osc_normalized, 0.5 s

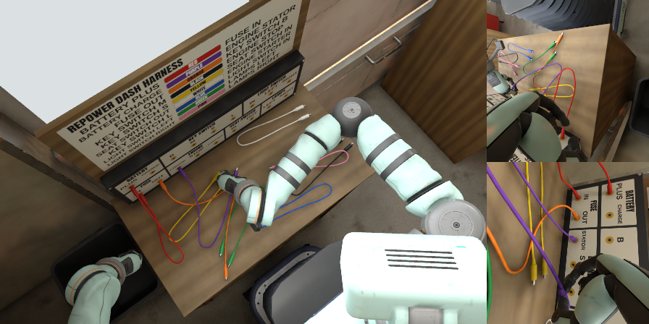R 487 12 71, 35 -47 -81, 80 60 0, 2, tips 14 26 91, 18 44 92, 5 38 53. L 465 358 166, 57 30 -76, 22 84 50, 10, tips 15 -23 90, 15 -56 91, 5 -36 62. Base. Camera 242 160 1075, 25 -18 -95, -60 -80 0

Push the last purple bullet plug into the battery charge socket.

[0.125, 0.468, 0.104, 0.032, 0.045, 0.639, 1.00, 0.007, 0.055, -0.038, 0.012, -0.046, -0.048, 0.000, 0.000, 0.000, 0.000, 0.000, 0.000, 0.000, 0.000, 0.000, 0.74, 0.000, 0.000, 0.000, 0.000, 0.000, 0.000, 0.000, 0.000, 0.000, 0.000, 0.000, 0.000]
